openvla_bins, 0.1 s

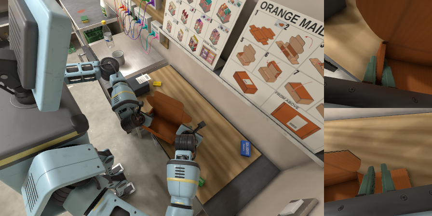R 157 110 804, 32 -14 94, 83 51 -21, 14. L -68 39 931, 39 -14 91, 85 43 -30, 9. Base. Camera 1713, -1 -56 -83

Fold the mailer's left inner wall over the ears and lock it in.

136 133 128 128 110 134 24 128 128 128 128 128 128 18 128 128 128
